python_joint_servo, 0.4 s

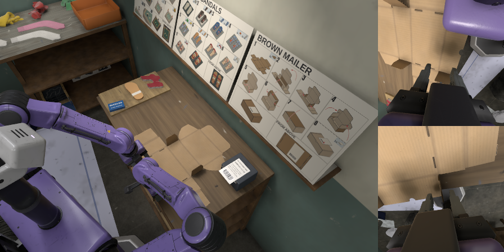R joints 128 32 58 128 -50 -77 121, 362 -82 876, 5 -2 -100, -27 -96 0, 42. L joints 163 1 36 122 -18 -40 -41, 418 43 930, 24 -6 -97, -93 27 -25, 50. Torso joints 655. Base. Camera 110 -479 1884, 48 40 -78, 63 -78 -1
right.servo_j([2.240, 0.557, 1.016, 2.241, -0.881, -1.338, 2.111])
right.gripper.move(0.042)
left.servo_j([2.853, 0.024, 0.626, 2.126, -0.308, -0.698, -0.714])
left.gripper.move(0.050)
torso.move(0.655)
base.move(0.000, 0.000, 0.000)

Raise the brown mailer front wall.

right.servo_j([2.218, 0.546, 0.998, 2.246, -0.926, -1.309, 2.122])
left.servo_j([2.883, 0.011, 0.621, 2.166, -0.333, -0.629, -0.702])
